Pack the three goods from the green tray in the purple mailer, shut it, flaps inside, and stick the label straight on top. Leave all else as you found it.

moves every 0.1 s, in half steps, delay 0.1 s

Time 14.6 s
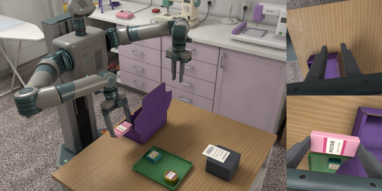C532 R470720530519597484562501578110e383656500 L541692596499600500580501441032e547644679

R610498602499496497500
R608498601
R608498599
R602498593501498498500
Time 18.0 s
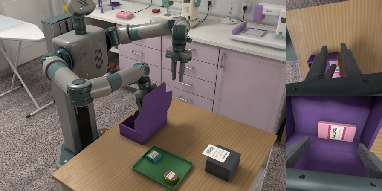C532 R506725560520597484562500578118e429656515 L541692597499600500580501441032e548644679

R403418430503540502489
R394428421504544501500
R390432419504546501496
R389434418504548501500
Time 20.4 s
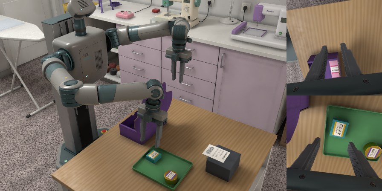C532 R502722504491599489579501439068e421655512 L541692597499600500580501441032e547644679

hold
hold
hold
hold
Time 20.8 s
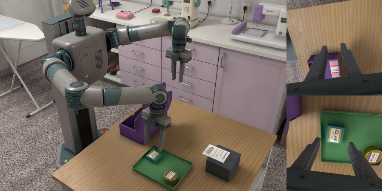C532 R505727505490599489576501435068e426658514 L541692597499600500580501441032e547644679

hold
R499516502501500498500
R499534502
R499552502
R499560502
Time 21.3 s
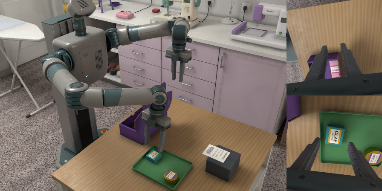C532 R505729505491599490576500435068e426659513 L541692597499600500580501441032e547644679

R499558502
R499550502e509522504
R499534502e507512504
Re505510503
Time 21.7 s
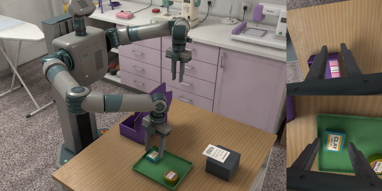C532 R505739505491599490576501435068e426664513 L541692597499600500580501441032e547644679

hold
hold
hold
R497498501500500500473
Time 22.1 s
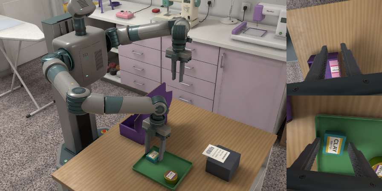C532 R506741505491599490576500435068e426665513 L541692597499600500580501441032e548644679

hold
hold
hold
hold
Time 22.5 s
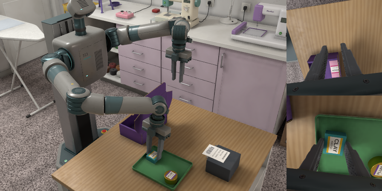C532 R505741505491599490576500435049e426665513 L541692597499600500580501441032e548644679

R498498503498502499492
hold
hold
R499498502500500500500
hold
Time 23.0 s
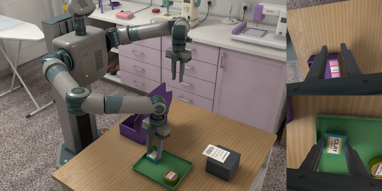C532 R505741505491599489576500435049e426665513 L541692597499600500580501441032e548644679

hold
R499474502
R497446501
R494408498500496500500
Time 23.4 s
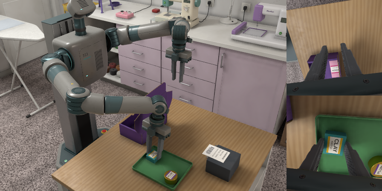C532 R505740505491599490576500435049e426665513 L541692597499600500580501441032e548644679

R483384496500492500500
R461376487500482500500
R438382479500470500500
R415394469500460500500
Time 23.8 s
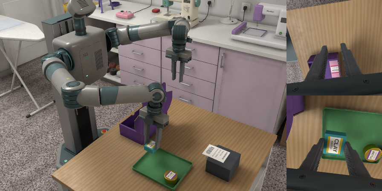C532 R502722504492599489580499440049e423657512 L541692597499600500580501441032e548644679

R403406470501454503500
R396420480501450503500
R395434496501450503500
R394450520502450501500e394480476
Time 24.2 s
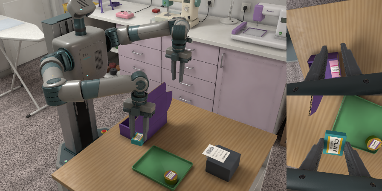C532 R487707499495599487592499462049e407649506 L541692596499600500580501441032e548644679

R395466541502450501500
R402482563502450501500
R416496581501448503500
R443508594501448503500
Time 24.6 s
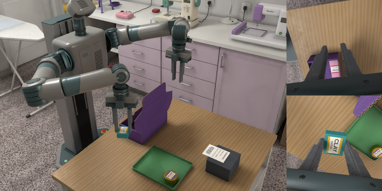C532 R471702505500599486599499489049e389647503 L541692596499600500580501441032e547644679

R476514603501448503500
R511522612502450501500
R540526619502450501500e564502508
R557530621502450501500e588502514
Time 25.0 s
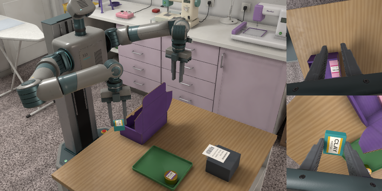C532 R467705521503599486598500518049e385648502 L541692596499600500580501441032e547644679

R566530622502450501500e600502519
R569530621502450501500e605508523
R571530622501448498500e606508528
R571530622501448498500e607508534
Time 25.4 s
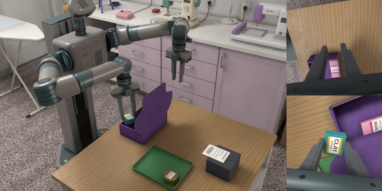C532 R478710541505599487589501545049e399648504 L541692597499600500580501441032e547644679

R569530621501448498500
R569528618501450498500
R565528613501454498500
R554524597501460498500
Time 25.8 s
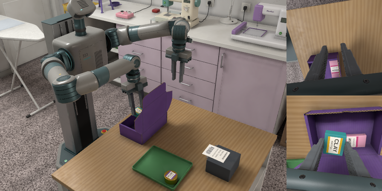C532 R489715560509599490573500568049e417649510 L541692597499600500580501441032e547644679

R542518575501470498500
R524510547501480498500
hold
R502500508
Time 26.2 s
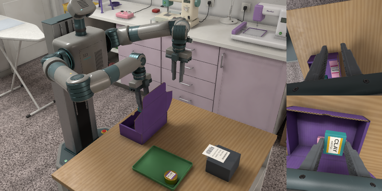C532 R496718571511599492561500580049e429651516 L541692597499600500580501441032e547644679

hold
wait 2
R497520501
R496546502
R496576502
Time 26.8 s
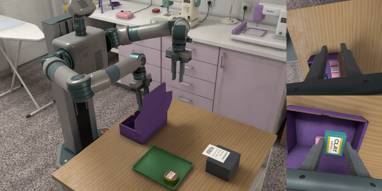C532 R496719572511599492560500580049e429652516 L541692597499600500580501441032e547644679

R499594502
R500592500e507556497
R500580500e506548499
R501560498e503532499
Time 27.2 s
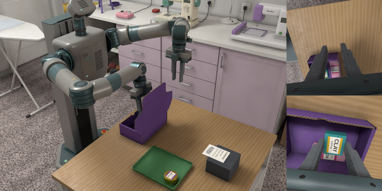C532 R496732572511599492560500580049e430660516 L541692597499600500580501441032e547644679

R502544497e505528503
R502524497
R502510497500500500510
R501500498500500500509
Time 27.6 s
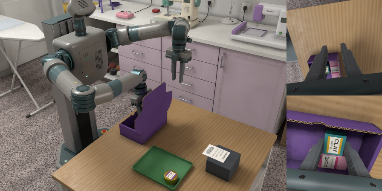C532 R497741571511599492560500580049e431665516 L541692597499600500580501441032e547645679

hold
R499498502
hold
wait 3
R499476502
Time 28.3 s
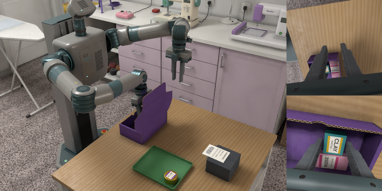C532 R497741571511599492560500580058e431665516 L541692597499600500580501441032e547645679

R497450501
R497414498
R492394490
R475404462
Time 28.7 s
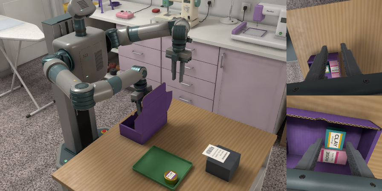C532 R497733571511599492560500580058e430661516 L541692597499600500580501441032e547645679

R455430430498500499503
R436462401
R428480387497500498500e381498444
R424492382e375506447
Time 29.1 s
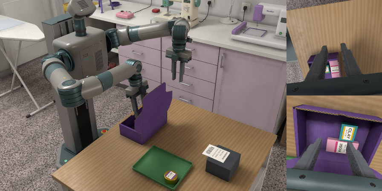C532 R490722560512599491560500580061e420655511 L541692597499600500580501441032e547645679

R424494382497500498500e372506455
R424498382e372512462
R425496380497500498503e374512470
R425496380e377514477
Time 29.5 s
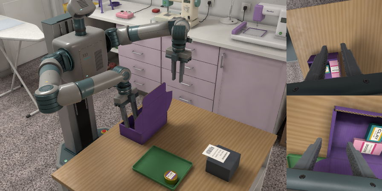C532 R478721540514599490560500580062e399655503 L541692597499600500580501441032e547644679

R425496380497502498500e379512484
R434496378497502498500
R450496375498500496503
R488496375498500496500
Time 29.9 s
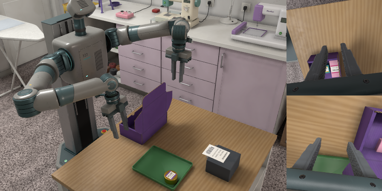C532 R467721520515598489560500580067e379657500 L541692596499600500580501441032e547644679

R528496380497500498500
R568498392495500497500
R597500406495500497503
R613502418e603500507
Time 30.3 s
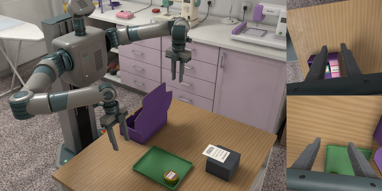C532 R471721501517598489560499580070e374660499 L541692596500600500580501441032e547644679

R619504427495500497500e614500512
R623508432e624500518
R625512436495500497503
R629514438495502497500
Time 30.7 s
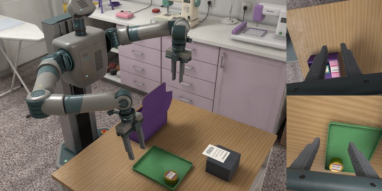C532 R490722488517598488559499580073e391660501 L541692596500600500580501441032e547644679

R629516441494502494500
R627514444
R618514448
R600510456495500497500
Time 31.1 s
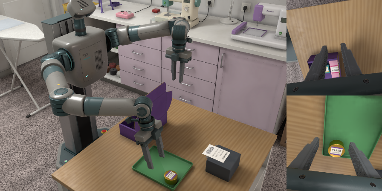C532 R510725478519597487560499580073e412661506 L541692596500600500580501441032e547644679

R578508467495500497500
R548504481
hold
R509498501
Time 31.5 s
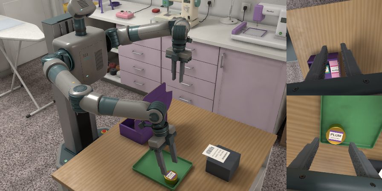C532 R522727472520597486560500580073e429663515 L541692597499600500580501441032e547644679

hold
hold
hold
hold
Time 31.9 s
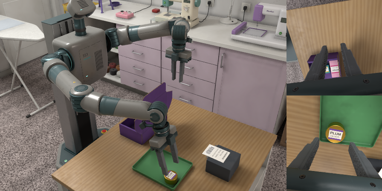C532 R523727472520597485560500580073e430663516 L541692597499600500580501441032e547644679

hold
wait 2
R499514504
R499532504
R498552503
